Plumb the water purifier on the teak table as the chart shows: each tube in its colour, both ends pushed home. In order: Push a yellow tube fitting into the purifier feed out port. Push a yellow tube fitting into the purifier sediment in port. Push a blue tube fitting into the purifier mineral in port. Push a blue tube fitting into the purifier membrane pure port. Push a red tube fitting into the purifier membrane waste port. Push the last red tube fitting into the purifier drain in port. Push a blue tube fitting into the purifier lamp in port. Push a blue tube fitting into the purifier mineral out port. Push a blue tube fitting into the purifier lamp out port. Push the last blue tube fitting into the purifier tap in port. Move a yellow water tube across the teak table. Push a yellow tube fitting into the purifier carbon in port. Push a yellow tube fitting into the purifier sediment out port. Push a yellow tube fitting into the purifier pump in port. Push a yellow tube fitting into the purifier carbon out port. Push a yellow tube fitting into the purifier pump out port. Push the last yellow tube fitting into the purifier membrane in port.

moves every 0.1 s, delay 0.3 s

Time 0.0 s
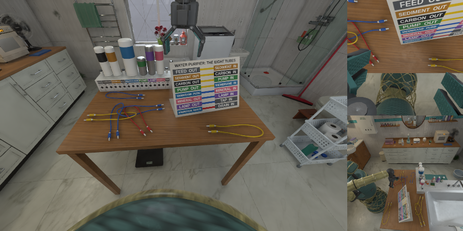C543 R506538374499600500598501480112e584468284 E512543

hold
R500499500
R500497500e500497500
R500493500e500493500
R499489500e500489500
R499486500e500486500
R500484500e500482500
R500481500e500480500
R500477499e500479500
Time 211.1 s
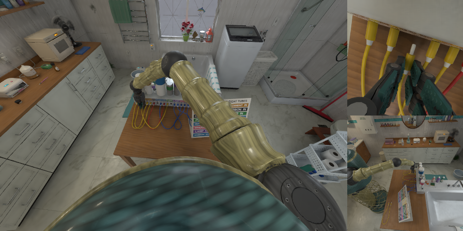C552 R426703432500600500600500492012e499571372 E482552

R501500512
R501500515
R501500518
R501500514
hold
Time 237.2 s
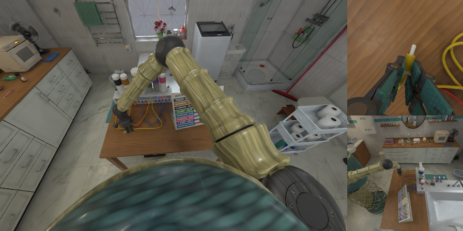C552 R412699373497600499461500592012e496554369 E482552

R491496535501534499500e490506496
R494496535501533500500
R497497535501533500500
R501498534500533500500
R505497534500533500500
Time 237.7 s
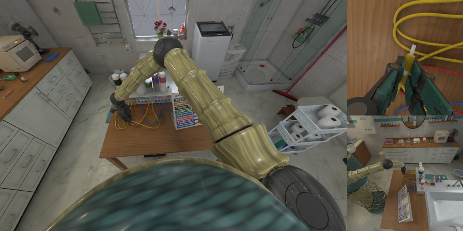C552 R406695392498600500523501597012e492558368 E482552

R509496534501533499500e500506501
R513496534501534499500
R516498534500534500500
R517500533500532500500
R516503533500530500500
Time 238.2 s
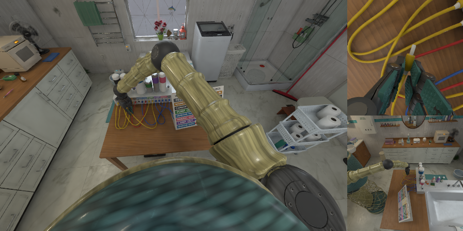C552 R407694411500600501576500565012e491561367 E482552

R513513532500525500500
R509521529500518500500
R504524521501510500500
R500519512
R499510504
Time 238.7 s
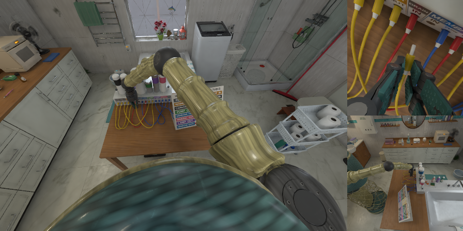C552 R415697430500600499599500515012e491572369 E482552

hold
hold
R500500500500500500500
hold
hold
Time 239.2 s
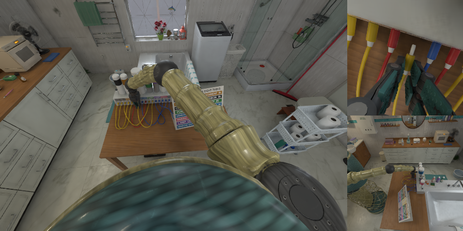C552 R416704434500600500600500510012e490579368 E482552

hold
R499500503
R499501508499500500500
R499501510
R499500512
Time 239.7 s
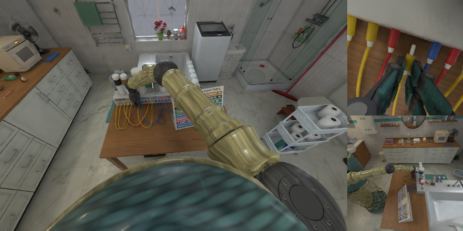C552 R416704435500600500600500510012e490580368 E482552

R498500515
R498500519
R498501516
hold
hold
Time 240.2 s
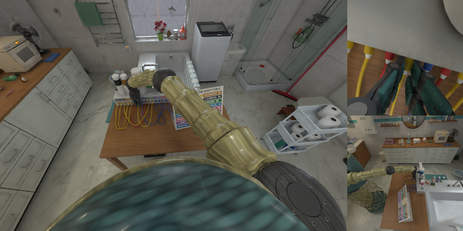C552 R415704442500600498600500509013e487590366 E482552

R499500502
R499500499502500500510
R499500499501500500500
hold
R500499499
